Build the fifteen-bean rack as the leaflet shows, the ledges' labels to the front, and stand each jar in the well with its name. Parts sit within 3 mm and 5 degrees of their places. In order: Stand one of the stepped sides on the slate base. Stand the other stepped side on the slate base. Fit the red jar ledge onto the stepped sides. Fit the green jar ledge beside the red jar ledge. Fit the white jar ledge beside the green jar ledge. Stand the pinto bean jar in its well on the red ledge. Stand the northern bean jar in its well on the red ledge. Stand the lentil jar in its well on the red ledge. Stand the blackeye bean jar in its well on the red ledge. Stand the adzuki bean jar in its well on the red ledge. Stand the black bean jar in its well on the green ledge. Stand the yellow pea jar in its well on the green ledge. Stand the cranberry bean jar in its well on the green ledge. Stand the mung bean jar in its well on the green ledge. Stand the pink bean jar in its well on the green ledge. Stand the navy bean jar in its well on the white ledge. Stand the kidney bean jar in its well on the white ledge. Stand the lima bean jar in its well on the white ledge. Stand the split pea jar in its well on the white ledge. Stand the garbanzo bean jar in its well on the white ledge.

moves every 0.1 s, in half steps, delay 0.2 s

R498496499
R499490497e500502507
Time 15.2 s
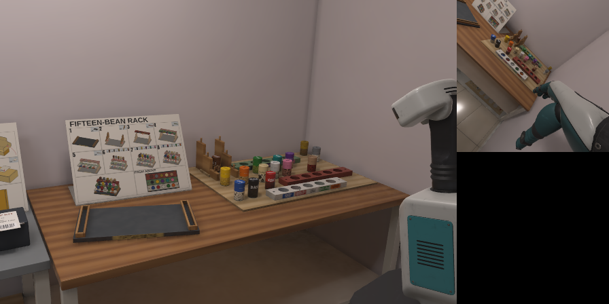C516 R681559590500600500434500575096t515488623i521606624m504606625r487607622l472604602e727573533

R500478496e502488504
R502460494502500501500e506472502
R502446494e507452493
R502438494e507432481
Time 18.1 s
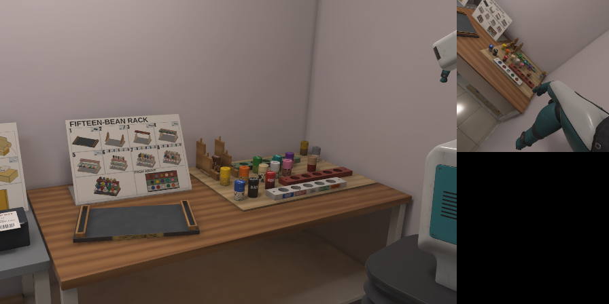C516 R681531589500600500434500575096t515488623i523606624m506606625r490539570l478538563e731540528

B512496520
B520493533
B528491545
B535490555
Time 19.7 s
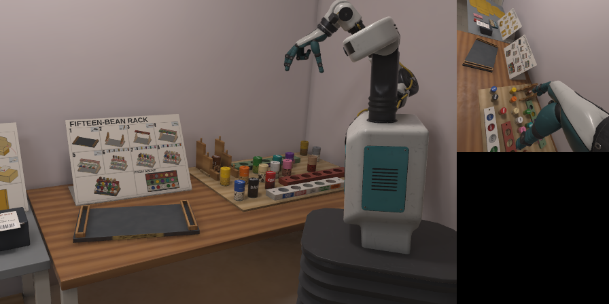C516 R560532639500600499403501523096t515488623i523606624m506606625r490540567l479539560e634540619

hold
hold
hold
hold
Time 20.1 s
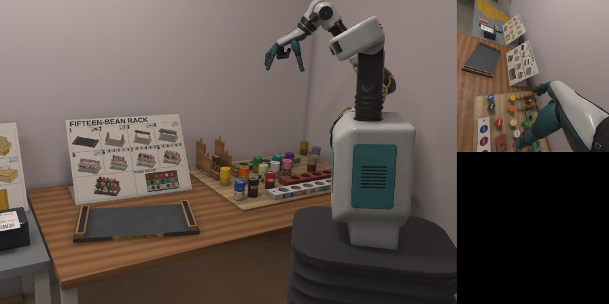C516 R551531639500600499402500518096t515488623i523606624m506606625r490540567l479539560e628540622

hold
hold
hold
hold
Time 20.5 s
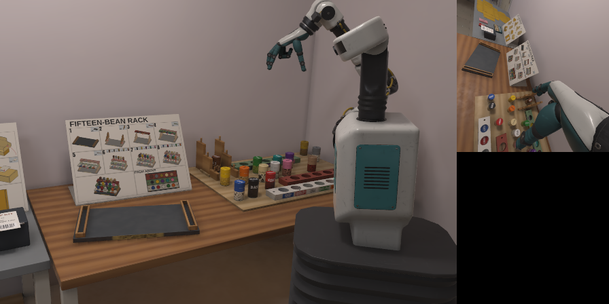C516 R551531639500600499402500519096t515488623i523606624m506606625r490540567l479539560e628540622

E499500
E486505
E459516
E426528
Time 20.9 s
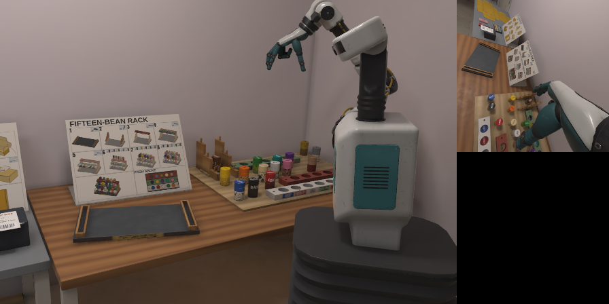C516 R551531639500600500402500519096t515488623i523606624m506606625r490540567l479539560e628540622

E399538
E389542
E399538
E427528
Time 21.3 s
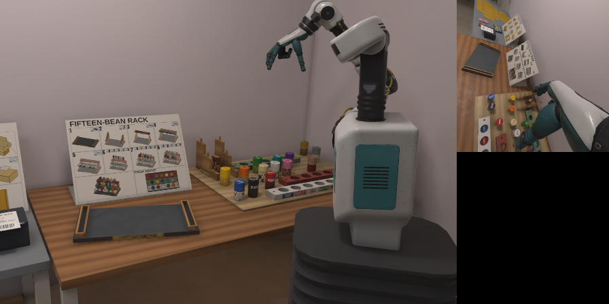C516 R551531639500600499402500519096t515488623i523606624m506606625r490540567l479539560e628540622

hold
hold
hold
hold
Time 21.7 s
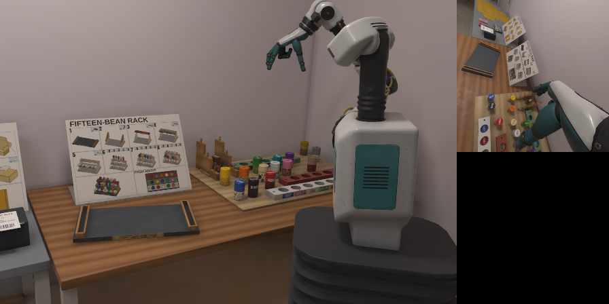C516 R551531639500600499402500519096t515488623i523606624m506606625r490540567l479539560e628540622

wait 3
R497496498
R492498504500498500500
R484504513501494503500
R474510524499492504500
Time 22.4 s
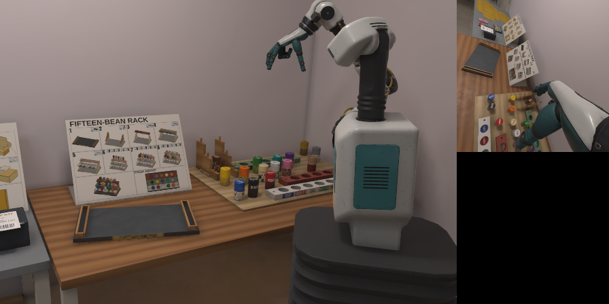C516 R551531639500600500402500518096t515488623i523606624m506606625r490540567l479539560e628540622

R464516536501488506500
R456524547500486507500
R447534553500482507500
R438546559499482509500
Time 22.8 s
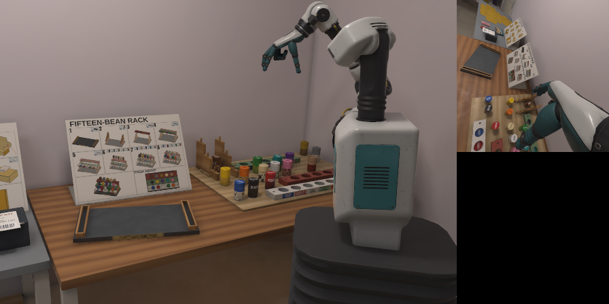C516 R546534645497600499401497512096t515488623i523606624m506606625r490540567l479539560e621546627

R431560562502482508500
R424574562502480508500
R421588560500480507500
R420602554499482504500
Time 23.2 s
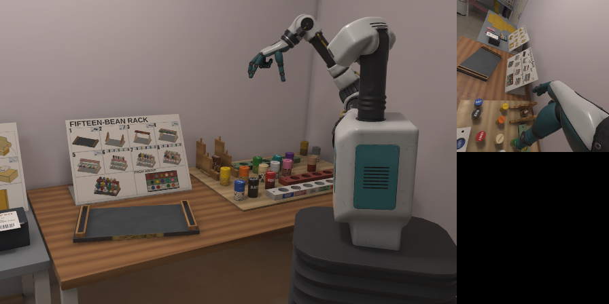C516 R533546658491600498400491499096t515488623i523606624m506606625r490540567l479539560e607558633

R421612545501482503500
R423618535501484503500
R429620527500484500500
R438618516500486500500
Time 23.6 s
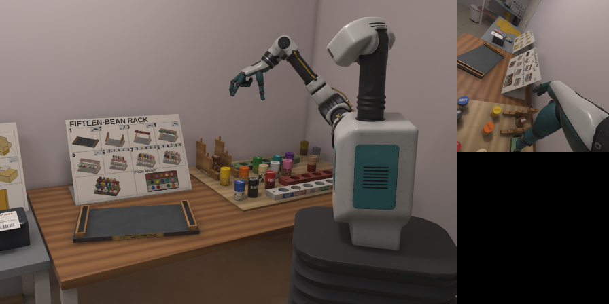C516 R516568669488599495402488485096t515488623i523606624m506606625r490540567l479539560e592572635

R445612503501486498500
R455602499501488498500
R464584493499490497500
R475562490499492497500
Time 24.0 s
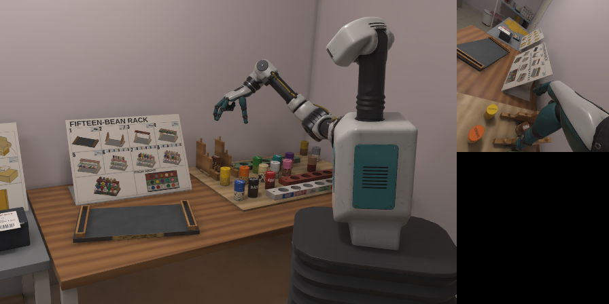C516 R504592672490599493404488475096t515488623i523606624m506606625r490540567l479539560e581584633

R484540492501494498500
R494518494
R501504496
hold
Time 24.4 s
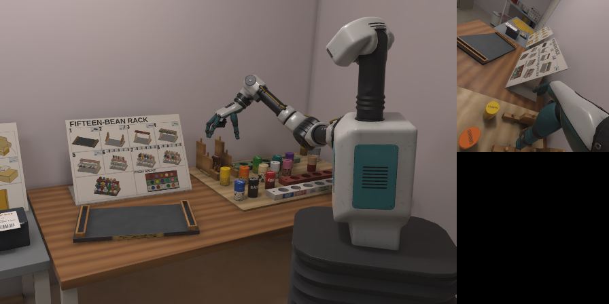C516 R499605671492599492405490470096t515488623i523606624m506606625r490540567l479539560e577588632

hold
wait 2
R503494495
R503492492
hold
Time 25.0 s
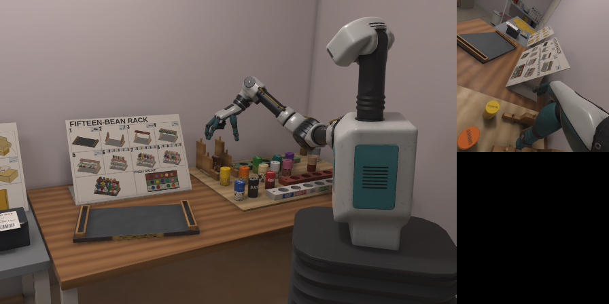C516 R499605671492599492405490470096t515488623i523606624m506606625r490540567l479539560e577588632

R503494495
hold
hold
R495498504506498502500t500504501i500494501m500495500
R487502513512496503500t500512501i500485501m500488500
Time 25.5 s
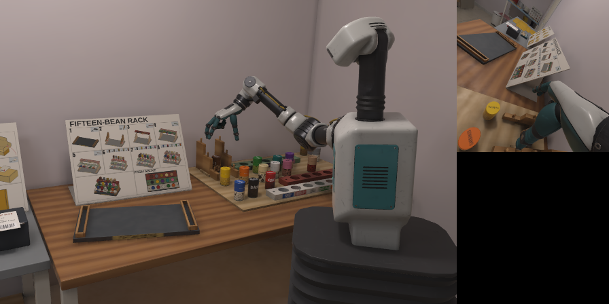C516 R499605671491599492405490470096t515488623i523606624m506606625r490540567l479539560e577588632

R475506519521492505500i501486501m500488500
R468506526529490507500t500513500i501489500m500488500
R463508530533490508500t500512500i500489500m500488500
R463508533534490506500t500513500i500489500m500488500
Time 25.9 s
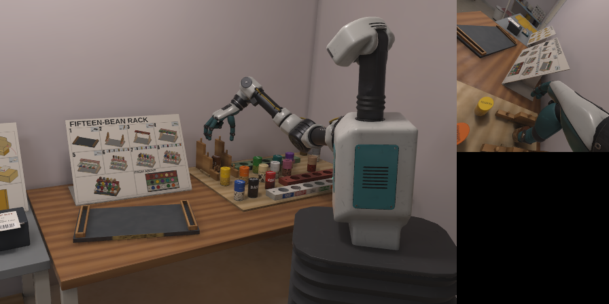C516 R494606676488599505407491464076t515501624i524590626m506593625r490540567l479539560e570590630

R463508533534488506500t500513500i500489500m500488500
R463508533535488509500t500512500i500490500m500488500
R464510531535490509500i500495500m500495500
R467510531533490508500t500502500i500496500m500495500
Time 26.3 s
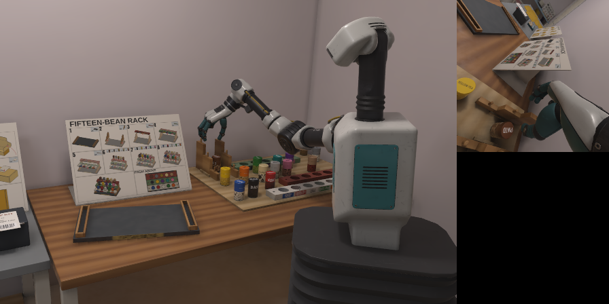C516 R485609684482595526411495455045t515516624i524576626m506577625r490540567l479539560e561591626

R473506525525492505500t500502500
R483502515518494505500t500505499i500495499m500496499r500500499l500500499
R491498506t500502500i500500499m501499500l500501500
R500498500i500501500l500500501
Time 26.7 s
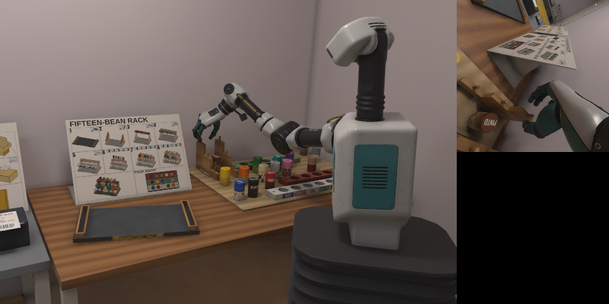C516 R479611690476588542414500450036t515521624i524571625m506572625r490540566l479539559e556590624

Rl500500501
hold
hold
R503512495
R503528495
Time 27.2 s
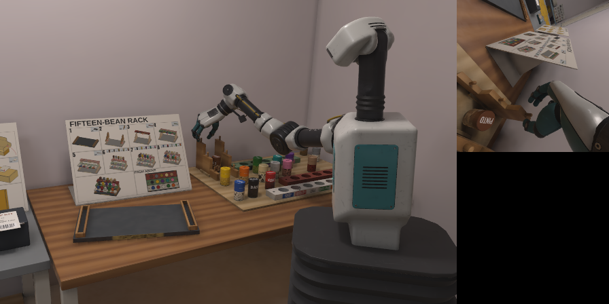C516 R478611691475587543414500449036t515522624i524572625m507572625r490540566l479539560e556591624

R503542495
R502542497502500501500t500505500i500495500m500495500
R502532497
R502520497t500505500i500495500m500495500
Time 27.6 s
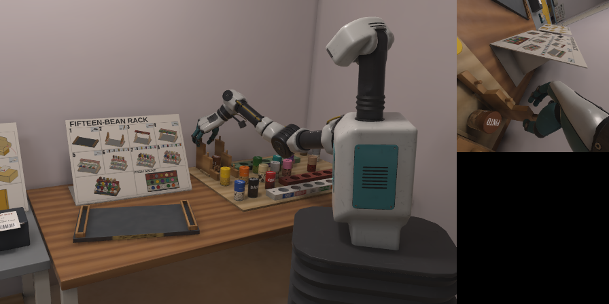C516 R479619691475587543414500450034t515522624i524571625m507571625r490540566l479539560e558594624

Rt500504500i500495500m500495500
R503500495t500504500i500495500m500495500
Rt500504500i500495500m500495500
Rt500504500i500494500m500494500
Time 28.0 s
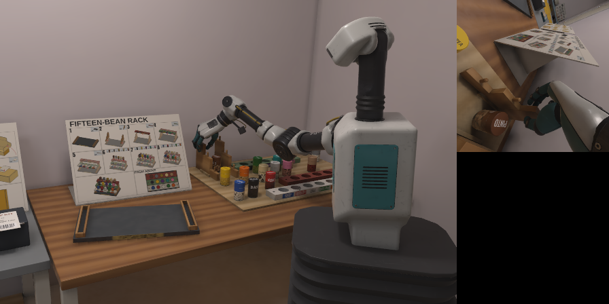C516 R479622691475586543414500449021t515529624i524564626m507564625r490540566l479539560e559596623

Rt500504500i500494500m500495500
Rt500504500i500494500m500494500
Rt499500500m500494500
Rt500505499i499497499m499498499l500500499
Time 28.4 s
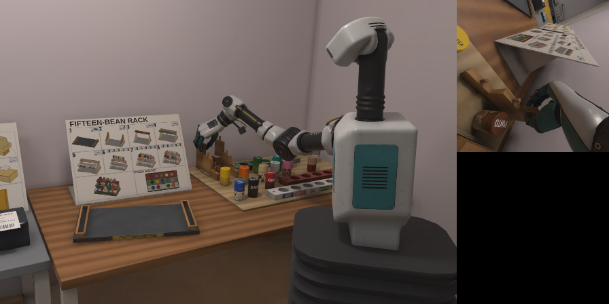C516 R479622691475586543414500449012t515532625i524558626m507559626r490540566l479539560e559596623

Rt501515495i498494497m499495496r500500498l500500497
Rt502523491i498492496m499493495r500500497l501500497
Rt502522491i498491496m499491495r500500497
R502486497t502521492i498489496m499490495r500500497l501501497
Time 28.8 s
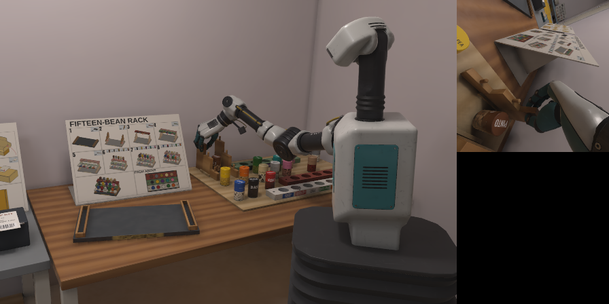C516 R479622691475587543414500449009t515534624i524558625m506558625r490540564l479539558e559596623

R503470495t502520493r500500497
R503446495i498488496r500500497l500500498
R503422495r500500497l500500498
R502406494
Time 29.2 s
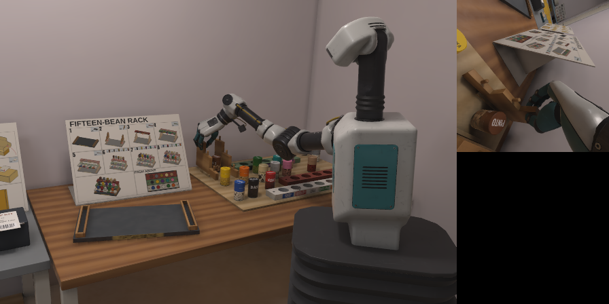C516 R479618691475586543414500449009t515534624i523558626m506557625r490540560l479540555e558594624

R502400494m500490496r500501497l500501498
R502410494
R502430497
R504456498r499501499l500501499
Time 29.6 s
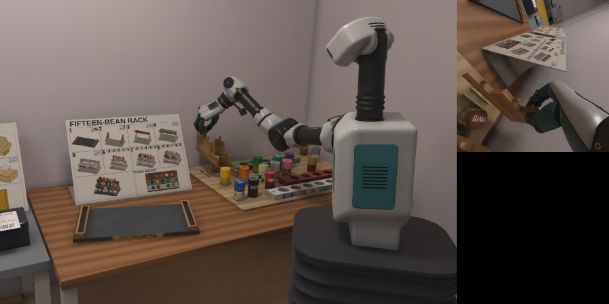C516 R478599690474586543414500449009t515534624i523557626m506557625r491541557l479541552e552585624

R503478495
R503492495
Rr500502499
hold
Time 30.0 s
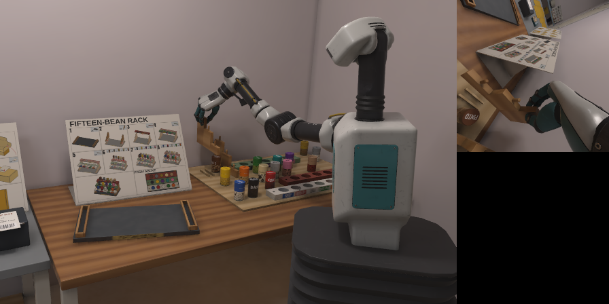C516 R479594691475587543414500449009t515534624i523557626m506557625r490542556l478542551e550581623

B499500501
B492503507
B479508518
B465513529
B454516538
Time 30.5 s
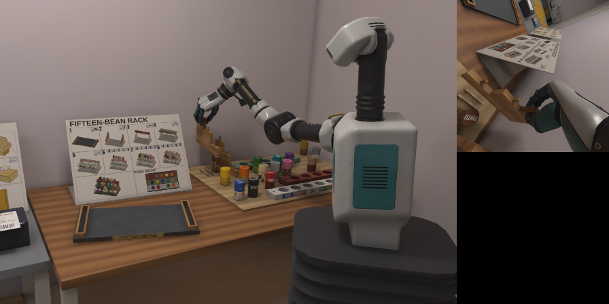C516 R477595688474587543415500448009t515534624i523557626m506557625r490543556l478542551e551582620

B448518542
R507496495500502500500 B449518542
B454516538
B465512529
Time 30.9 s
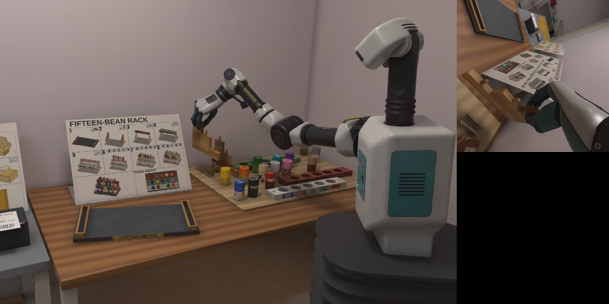C516 R477593663469586540421500439009t515534624i523557626m506557625r490543556l478542551e558582604

B479508518
hold
hold
hold
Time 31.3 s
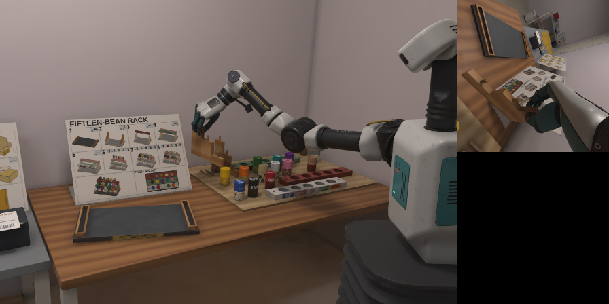C516 R478594647466586537426500433009t515534624i523557626m506557625r490543556l478542551e561581595

hold
hold
hold
hold
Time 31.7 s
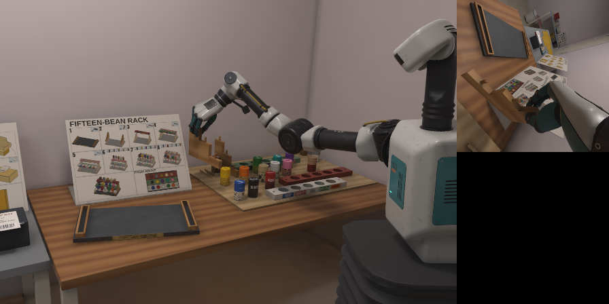C516 R476595647467587537426500433009t515534624i523557626m506557625r490543556l478542551e561582596

hold
Rt501520493
hold
hold
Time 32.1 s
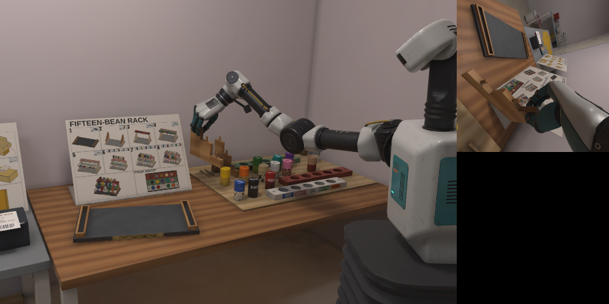C516 R477594647467587537425500433009t515534624i523557626m506557625r490543556l478542551e561581596

R503500472500506500500
R498508443500512500500
R493516412499516499500
R492518394497520500500
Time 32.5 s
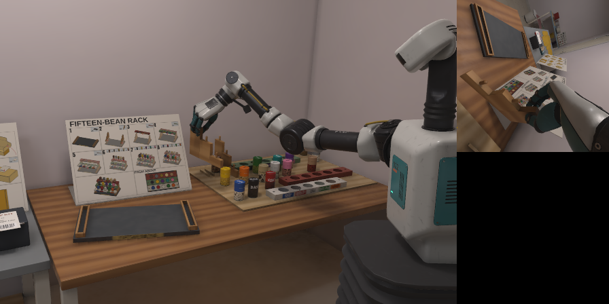C516 R477595644468587538424500435009t515533624i523557626m506557625r490543556l478542551e563588596

R490522381497522500500
R489524380497524500500
R488522381497524500500
R489524380496524499500
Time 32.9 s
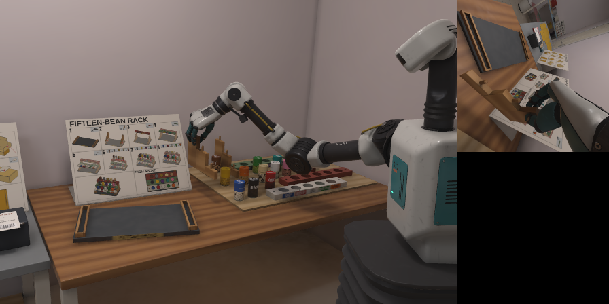C516 R475600623474587542415500447009t515534624i523557626m506557625r490543556l478542551e566603591

R489524380497526500500
R490522381497526500500
R493520390501522504500
R499518404507518507500
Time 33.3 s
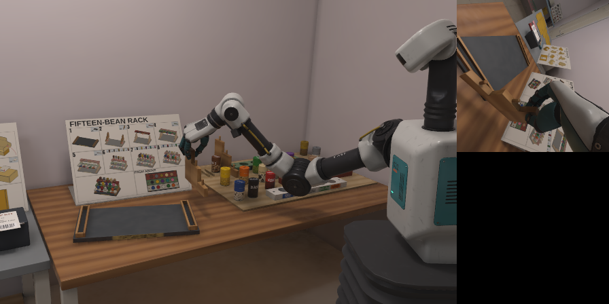C516 R473606599481588544407499463009t515534624i523557626m506557625r490543556l478542551e559616572

R505516431511512511500
R509510461514506514500
R509506483513502513500
R506506492510500507500
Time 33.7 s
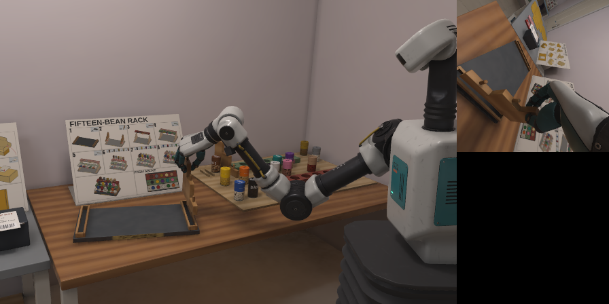C516 R472610582481585550404494473009t515534624i523557626m506557625r490543556l478542551e559625555

R504504496
hold
hold
hold
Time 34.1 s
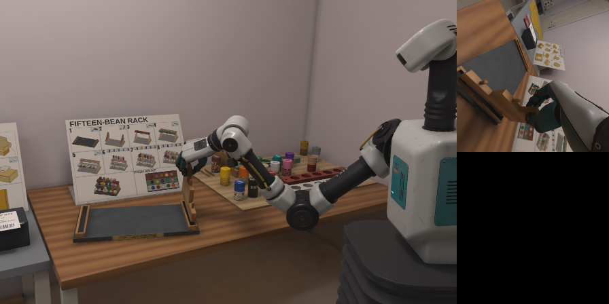C516 R473611581477581554404491473009t515534624i523557626m506557625r490543556l478542551e561628552

hold
R501494499500504503500
R501496499501504504500
R500502497
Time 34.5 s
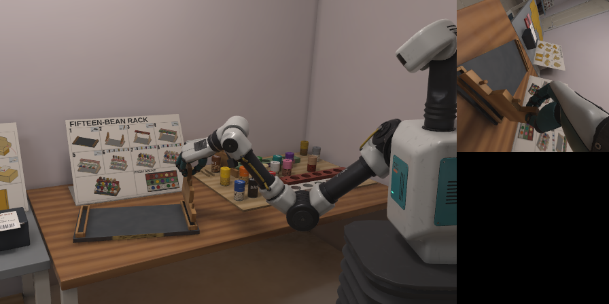C516 R473611581477581555404491474009t515534624i523557626m506557625r490543556l478542551e561628552

R500506497
R501506499
R504504499
R507500499
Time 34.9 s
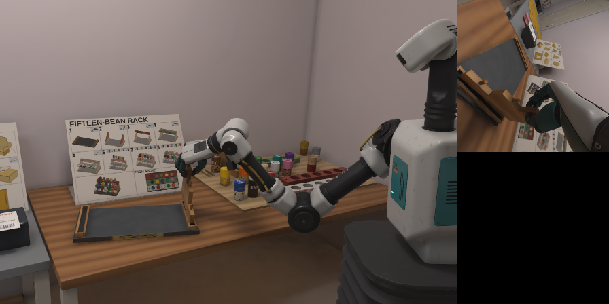C516 R473613581477580555404490475009t515534624i523557626m506557625r490543556l478542551e562629552

R510498499
R510498499
R507500499500502500500
R501500496500502497500
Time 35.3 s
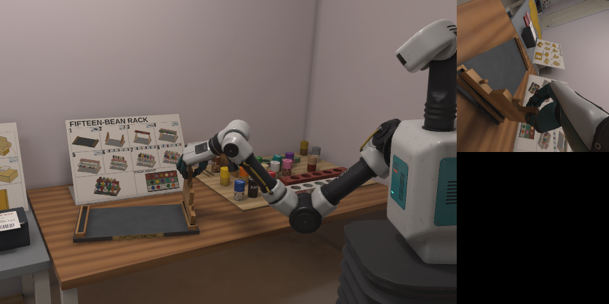C516 R474614582477580555404490475009t515533624i523557626m506557625r490543556l478542551e563630552

R496500493500500494500
R493500493502500493500
R493502496502502493500
R493502496500502494500
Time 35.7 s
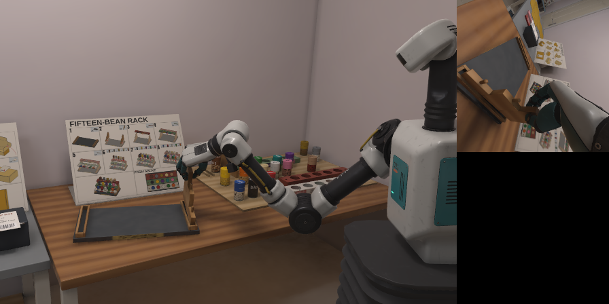C516 R473615581480581556403493475009t515533624i523557626m506557625r490543556l478542551e562629551

R494500494500500494500
R497500491499500496500
R500498492497500497500
R502498490497500497500
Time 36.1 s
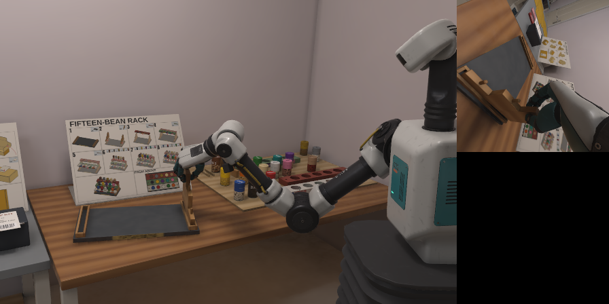C516 R472616580484582556403497476009t515533624i523557626m506557625r490543556l478542551e560628549

R502500493497500497500
R501502499496500499500
R501504501493500498500
R501504504493500498500
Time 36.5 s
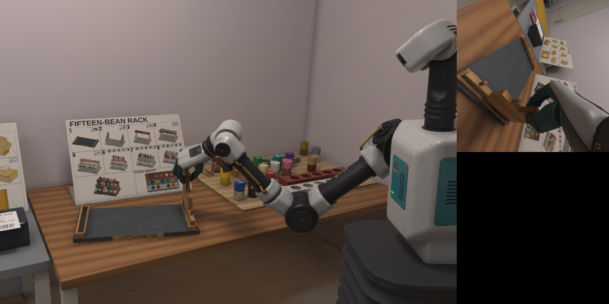C516 R472617580485583554403498476009t514533624i523557626m506557625r490543556l478542551e559627549

R500504503493500498500
R500504503493500498500
R500504503493500498500
R501502501
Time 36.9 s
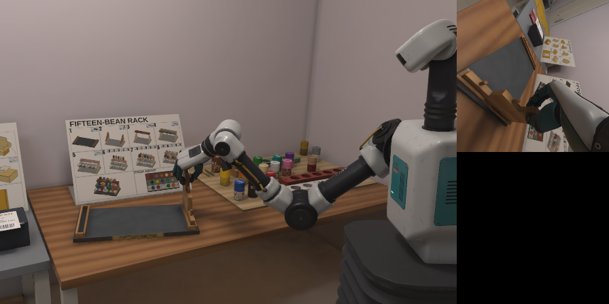C516 R471618581486586550403498477009t514533624i523557626m506557625r490543556l478542551e559626552

R501502501497500500500
R501502501497500500500
R500504503496500499500
R500504503
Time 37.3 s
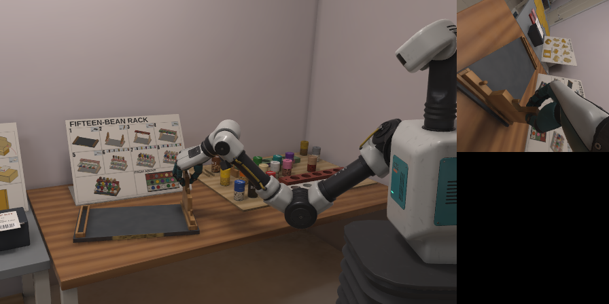C516 R471620582487587547403498477009t514533624i523557625m506557625r490543556l478542551e560626554

R501502501497500500500
hold
hold
hold
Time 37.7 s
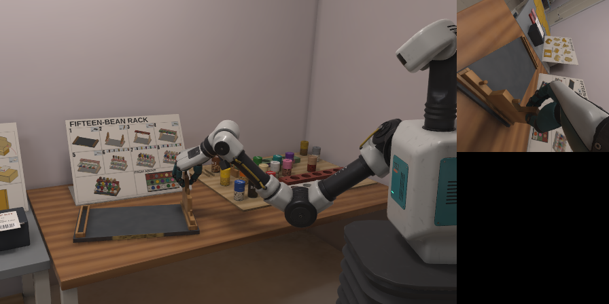C516 R471621582487588546403498477009t514533624i523557625m506557625r490543556l478542551e560626555

R501496499
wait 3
Rt502514496i499493497m499494497
Rt500503499i500498499m500498499
Rt500499500i500502500m500502500
Rt500497500i500504500m500504500
Rt500494500i500508500m500508500r500499501l500500501
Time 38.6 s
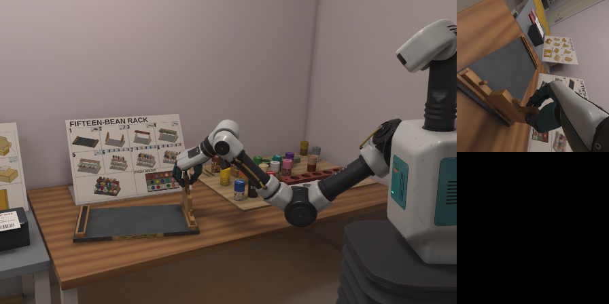C516 R471620582487588545403498477011t515532624i524558625m506558625r490543556l478542551e560626555

Rt500489500i500511500m500511500r500498504
Rt500493500i500508500m500508500r500499503l501498505
Rt500498500r500499506l500499503
Rl501497504
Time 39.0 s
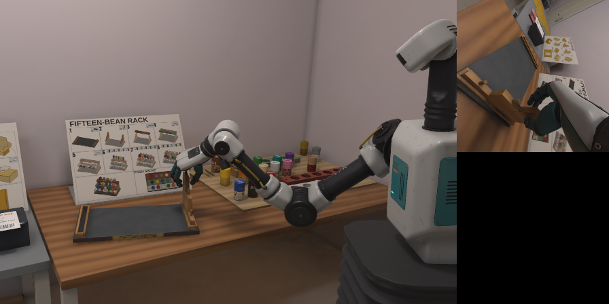C516 R471621583487588545403498477031t514523624i524568625m506569625r490541559l478541553e560626555

Rr500500504l501498503
R501492499r500500502l501499503
R501476499r500500502
R501458504501498499500
